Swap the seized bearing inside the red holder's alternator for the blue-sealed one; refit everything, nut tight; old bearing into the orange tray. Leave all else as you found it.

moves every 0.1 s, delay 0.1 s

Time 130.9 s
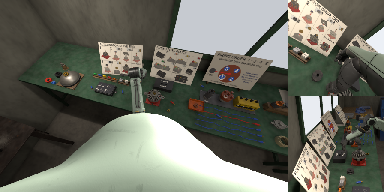C561 R491687394501600502527498596083t520504649i531607650m509607650r487549579e497658281

R489535507
R493541504
R497544502
R500544500
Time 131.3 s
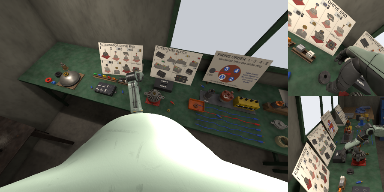C561 R486703397501600502527498596083t520505649i531607650m509607650r487549579e495657282

R501537499
R501526498
R502513499
hold
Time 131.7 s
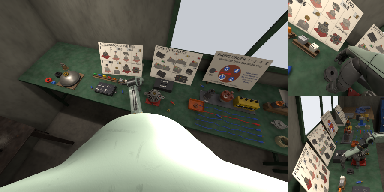C561 R486717397501600502527498596083t520505649i531607650m509607650r487549579e495658281

hold
hold
R500505500t500501500m500498500
R500510499t500505500i500497500m500495500
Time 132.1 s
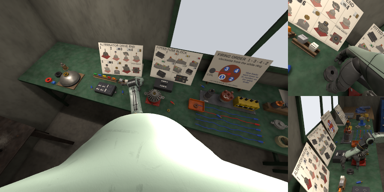C561 R486717397501600502527498596083t520505649i531607650m509607650r487549579e495658281

R499511499
R499510500t500505500i500497500m500495500
R500509500t500504500i500496500m500495500
R500509500t500504500m500495500
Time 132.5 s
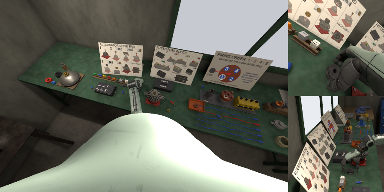C561 R486722397501600502527498596074t520510649i531604650m508601650r487549579e495658281

R500507500t500504500i500496500m500495500
R500505500t500504500i500496500m500495500
Rt500504500i500496500m500495500
Rt500504500i500496500m500495500
